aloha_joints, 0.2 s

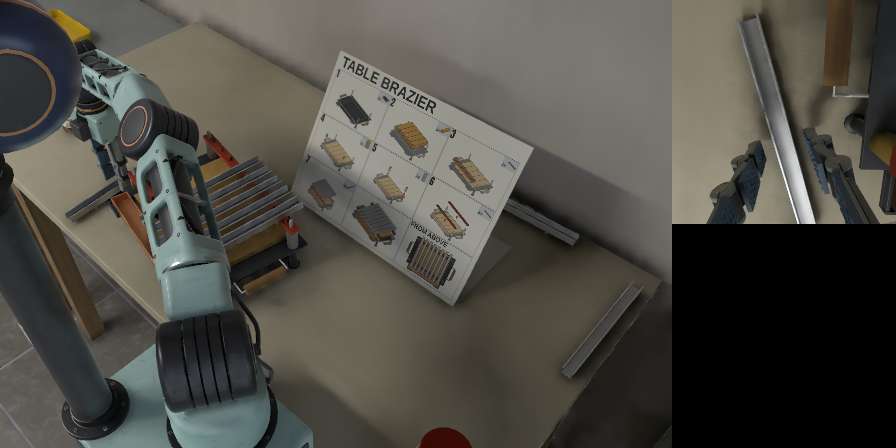R joints -57 76 47 37 -46 78 79, 266 652 41, 0 0 -100, 7 -100 0, 45. Torso joints 415. Base. Camera -168 -384 963, 51 46 -72, 68 -74 1
[-0.989, 1.319, 0.820, 0.652, -0.804, 1.369, 1.385, 0.32, 0.415, 0.000, 0.000, 0.000]

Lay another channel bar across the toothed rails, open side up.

[-0.991, 1.333, 0.812, 0.649, -0.808, 1.353, 1.384, 0.32, 0.415, 0.000, 0.000, 0.000]
